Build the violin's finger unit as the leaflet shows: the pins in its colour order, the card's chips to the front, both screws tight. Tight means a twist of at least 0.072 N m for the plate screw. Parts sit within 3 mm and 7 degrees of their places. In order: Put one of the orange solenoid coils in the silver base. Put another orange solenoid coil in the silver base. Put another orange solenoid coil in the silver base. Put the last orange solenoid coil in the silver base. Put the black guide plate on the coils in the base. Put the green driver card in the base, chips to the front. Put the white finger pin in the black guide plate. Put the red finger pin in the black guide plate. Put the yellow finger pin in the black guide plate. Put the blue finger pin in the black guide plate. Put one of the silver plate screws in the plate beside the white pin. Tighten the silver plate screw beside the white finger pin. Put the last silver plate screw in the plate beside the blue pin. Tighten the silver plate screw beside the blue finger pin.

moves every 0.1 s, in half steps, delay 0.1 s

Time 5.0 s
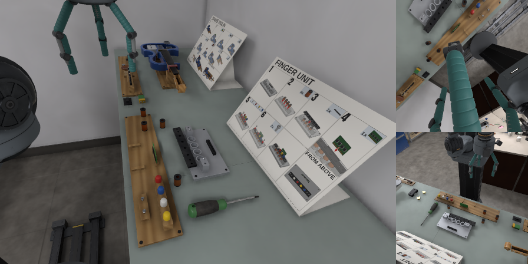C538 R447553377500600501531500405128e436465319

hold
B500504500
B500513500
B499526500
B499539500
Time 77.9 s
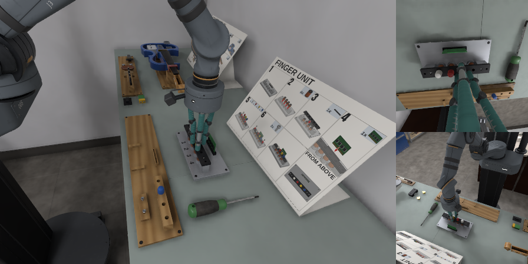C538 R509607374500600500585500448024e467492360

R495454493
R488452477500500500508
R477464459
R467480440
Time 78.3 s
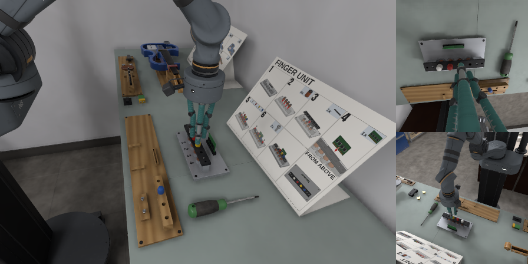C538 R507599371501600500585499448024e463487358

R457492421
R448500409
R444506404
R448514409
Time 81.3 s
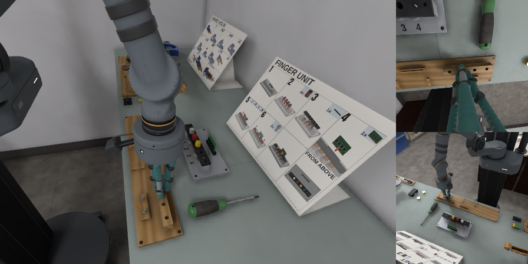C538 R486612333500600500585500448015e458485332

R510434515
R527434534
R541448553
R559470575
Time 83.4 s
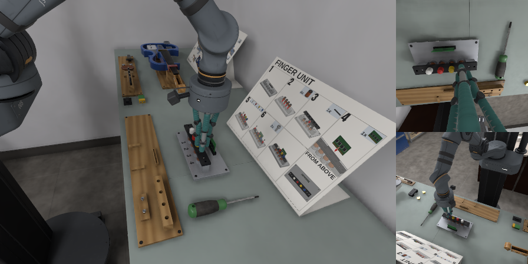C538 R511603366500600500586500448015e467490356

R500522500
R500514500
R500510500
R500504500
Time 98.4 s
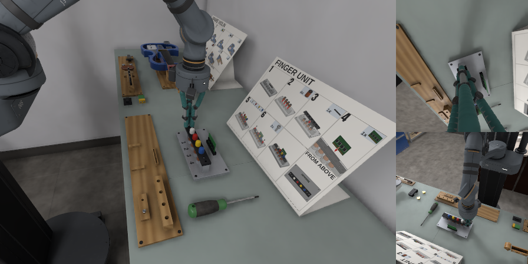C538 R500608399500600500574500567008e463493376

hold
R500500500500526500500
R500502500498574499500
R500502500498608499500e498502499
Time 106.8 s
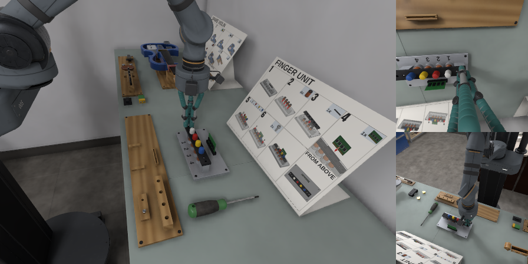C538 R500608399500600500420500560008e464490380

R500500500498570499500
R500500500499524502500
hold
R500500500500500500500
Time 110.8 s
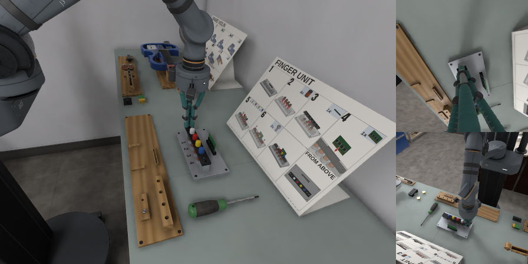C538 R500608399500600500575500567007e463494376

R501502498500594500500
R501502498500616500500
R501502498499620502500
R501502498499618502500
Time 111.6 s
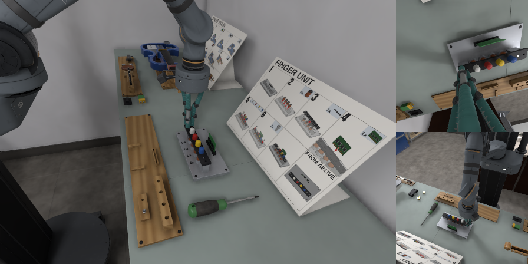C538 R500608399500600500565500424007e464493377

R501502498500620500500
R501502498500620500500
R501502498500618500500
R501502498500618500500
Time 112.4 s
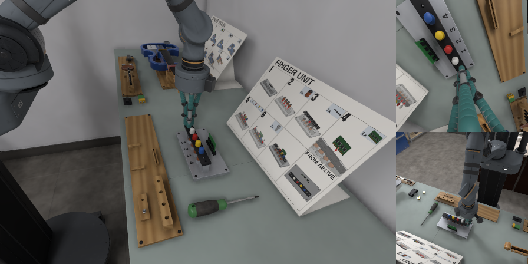C538 R500608399501600500411501454007e464491378

R501502498499618502500
R500502500497618501500
R500502500497618501500
R500502500498618499500
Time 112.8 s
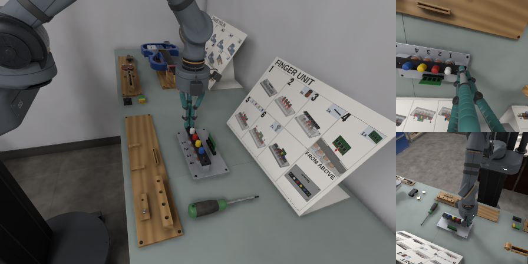C538 R500608399500600500409500541007e464490380

R500502500498610499500e499502502
R500502500500568500500
R501502498500524500500
hold
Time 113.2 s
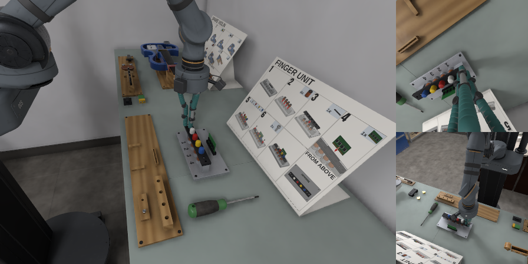C538 R500608399501600500451500587007e464490381

R500502500499500502500
hold
hold
R500502500500498500511
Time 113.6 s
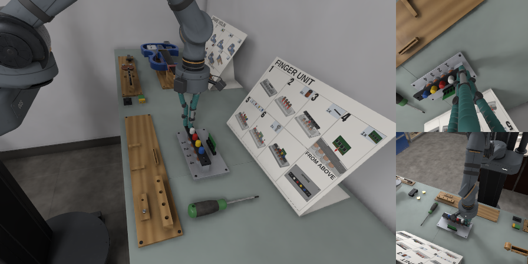C538 R500608399500600500452500588007e464490381

hold
hold
hold
R502502501500492500500
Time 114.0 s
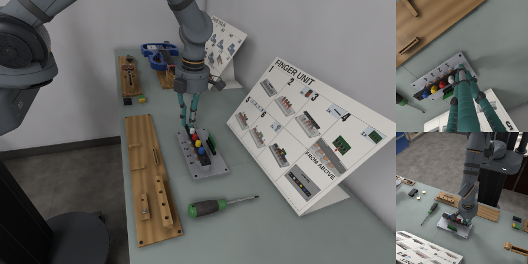C538 R500608398500600500452500588018e464490381

R502500501500452500500
R502500501500408500500
R502500501500390500500
R501500503502386501500
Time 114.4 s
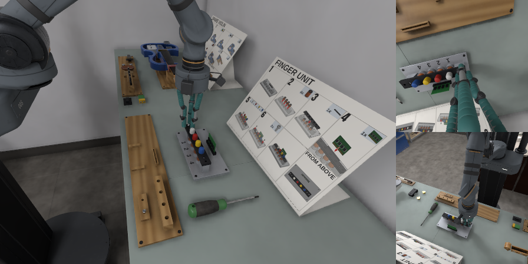C538 R500608398500600499418501557019e464490380

R499500502502386501500
R500500500502386501500
R500500500502388501500
R500500500502388501500
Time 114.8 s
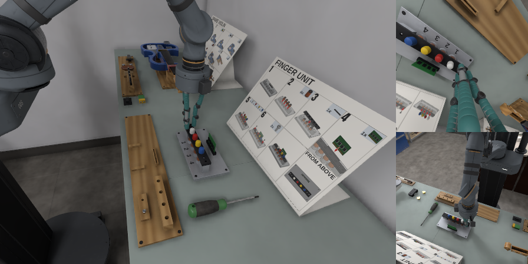C538 R501608399500600500403500475019e464491379

R500500500502386501500
R500500500503386499500
R500500500503388499500
R502500501500386500500
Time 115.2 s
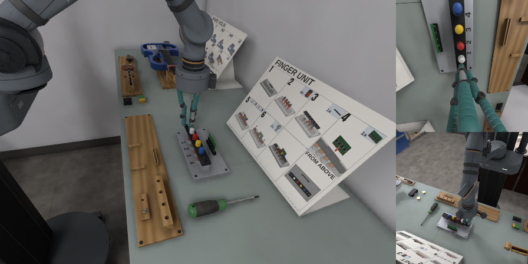C538 R500608399500600501455501411019e464491378

R502500501500386500500
R500500500502388501500
R499500497502388501500
R500500500500388500500
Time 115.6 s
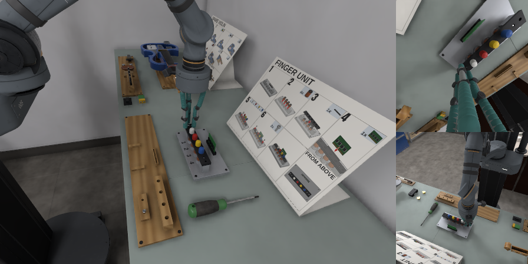C538 R500608399500600501538501407019e464492377

R500500500500388500500
R500500500500386500500
R500500500500386500500
R500500500502388501500
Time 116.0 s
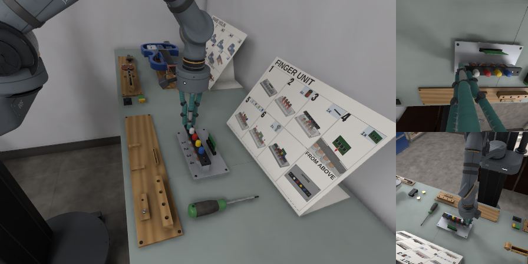C538 R501608399500600500595500468019e464493376

R500500500502388501500
R500500500500388500500
R500500500500386500500
R500500500500386500500e497508494
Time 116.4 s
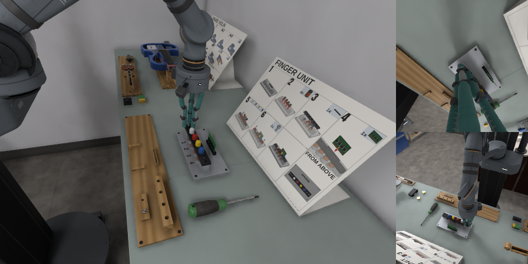C538 R500608399500600500586500551019e463493376

R500500500500388500500
R500500500500396500500
R500500500500434500500
R500500500500476500500
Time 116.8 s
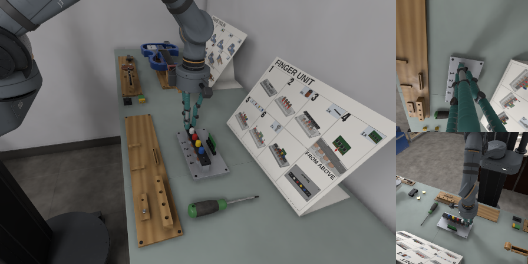C538 R500608399500600499525501597019e463494375

R500500500
hold
R500500500500502500481
hold
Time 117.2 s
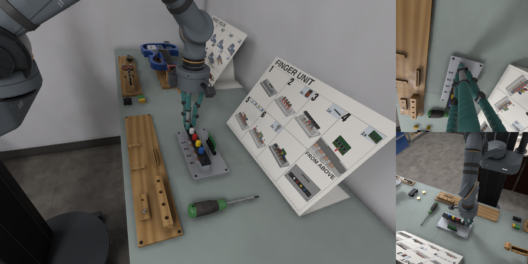C538 R500608398500600499521501598019e463494375

R500500500500500500500
hold
hold
hold
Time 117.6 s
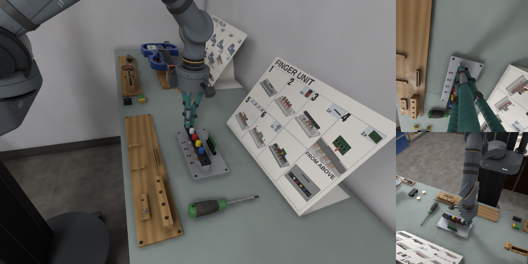C538 R500608399500600499521501598008e463494375

R501500498500508500500
R501502498500548500500
R501502498500590500500
R501502498500608500500
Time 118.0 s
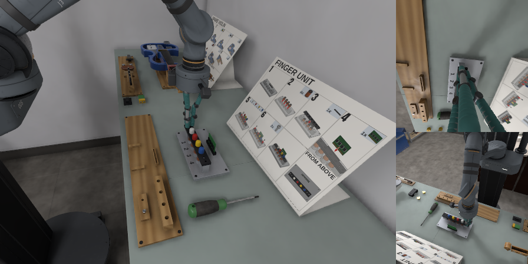C538 R500608399500600500545500590007e463494375

R500502500498612499500
R500502500497614501500
R501502498499614502500
R501502498500612500500
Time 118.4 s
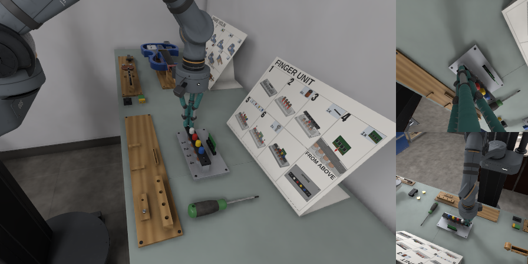C538 R500608399499600500597501526007e463493376

R500502500498612499500
R500502500498612499500
R500502500500614500500
R500502500500614500500e499500497
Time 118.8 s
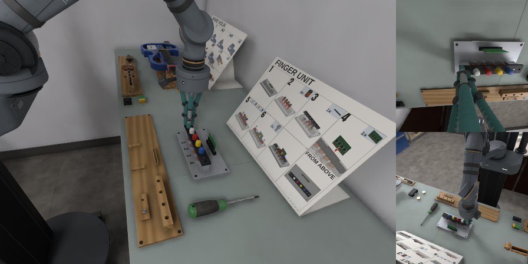C538 R500608399500600500583500444007e464493377

R500502500500614500500
R500502500500614500500
R500502500500614500500
R500502500500612500500
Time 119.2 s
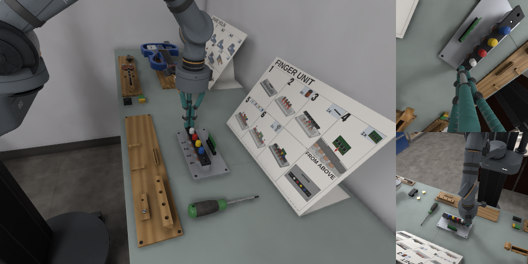C538 R500608399500600501512501401007e464492377

R500502500500612500500
R500502500500612500500
R500502500497612501500
R500502500497614501500
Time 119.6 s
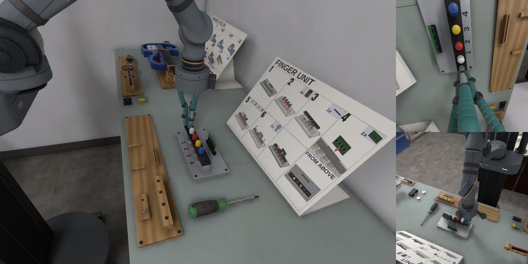C538 R500608399500600501433501426007e464491378

R500502500500614500500
R500502500500612500500
R500502500498612499500e499502502
R500502500498614499500
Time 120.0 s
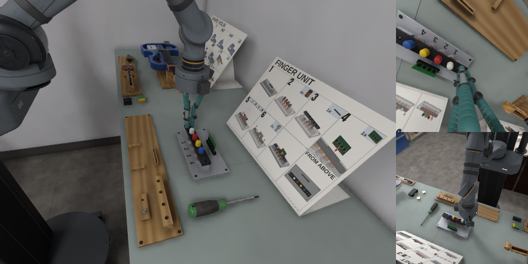C538 R500608399500600500400500502007e464490379

R500502500500614500500
R500502500500614500500
R500502500499606502500
R500502500499566502500
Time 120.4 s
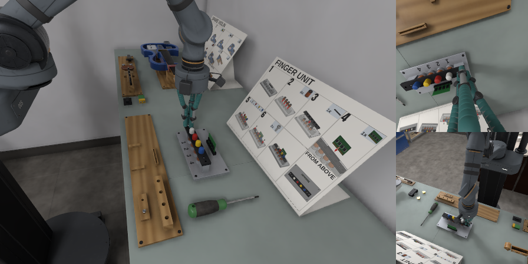C538 R500608399501600500436500577008e464490380

hold
R500500500500504500500
hold
R500500500500500500512
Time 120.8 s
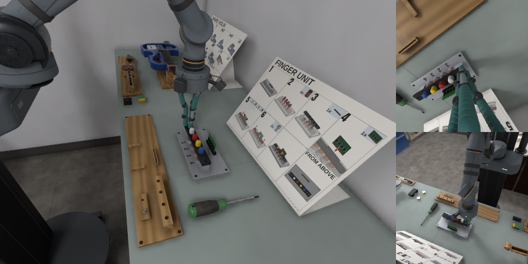C538 R500608399500600500452500588007e465490381

hold
hold
hold
hold
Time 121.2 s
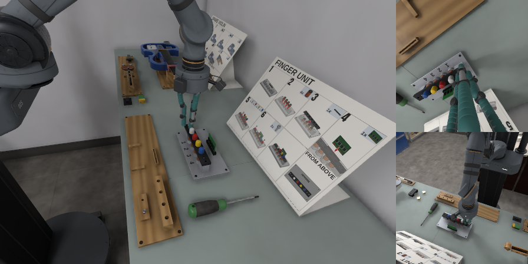C538 R500608399500600500452500588019e464490381

hold
R503490499
R501478498500498500500
R497460496500494500500
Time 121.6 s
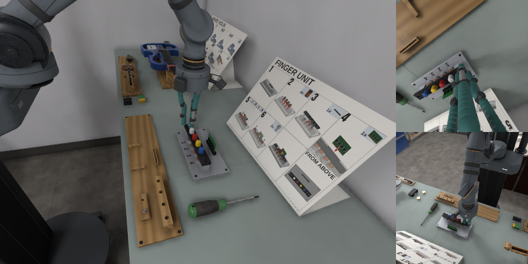C538 R501606399500600500452500588019e464490381

R496450491500486500500
R493458480500470500500
R491474467500452500500
R489488455500432500500
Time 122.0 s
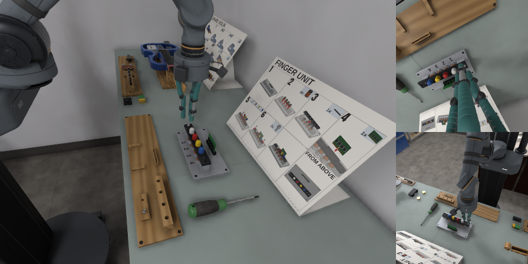C538 R499597395501600500438500578019e460484377

R485496446500418500500
R481500444499414502500
R482502442499412502500
R482502442501410503500
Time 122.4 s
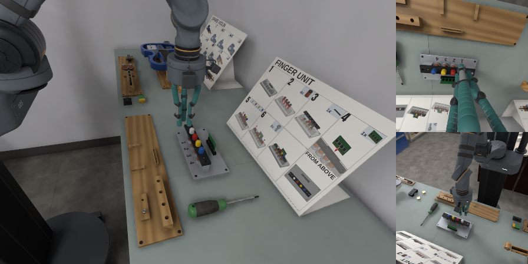C538 R496596384501600500404501528019e457481369

R483500440502408501500
R481500439502408501500
R481500439500410500500
R481500441500408500500
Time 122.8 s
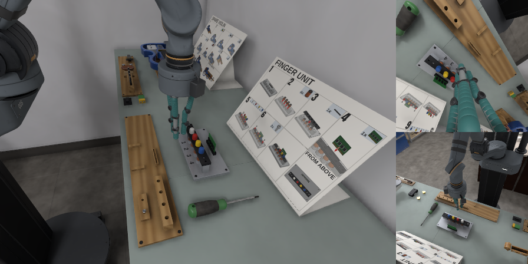C538 R492596370501600500408501461019e454479359

R482500442500408500500
R483500440499410502500
R482500442501412503500
R482500442502410501500
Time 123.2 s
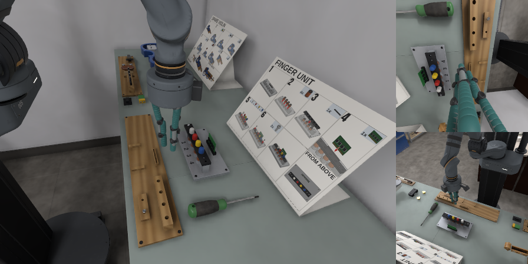C538 R488596357500600500454500411019e451477349

R482500442500410500500
R481500439500408500500
R481500439500408500500
R482504442500410500500
